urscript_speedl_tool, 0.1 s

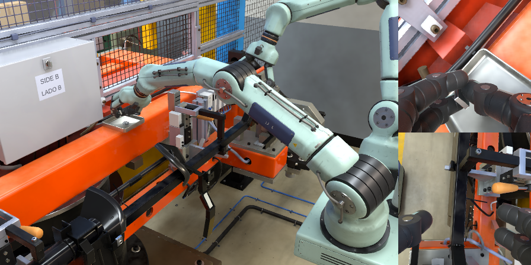R 170 498 1359, -39 91 -16, -81 -26 52, 75, tips 0 -50 176, 15 48 178, -15 48 178. L -303 608 1407, -54 67 51, 84 45 30, 0, tips 0 8 176, 15 -5 174, -15 -9 178. Camera 1651, 0 44 90, 100 0 0

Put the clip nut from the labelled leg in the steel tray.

speedl(in_tool([0.000, 0.000, 0.000, 0.00, 0.00, 0.00]), a=5) # right
rq_move(130) # right
set_thumb([0.000, 0.000, 0.000]) # right
set_index([0.000, 0.000, 0.000]) # right
set_middle([0.000, 0.000, 0.000]) # right
speedl(in_tool([-0.008, 0.013, 0.070, 0.05, 0.10, 0.07]), a=5) # left
rq_move(255) # left
set_thumb([0.000, 0.047, 0.028]) # left
set_index([0.000, -0.011, 0.011]) # left
set_middle([0.000, -0.075, 0.045]) # left
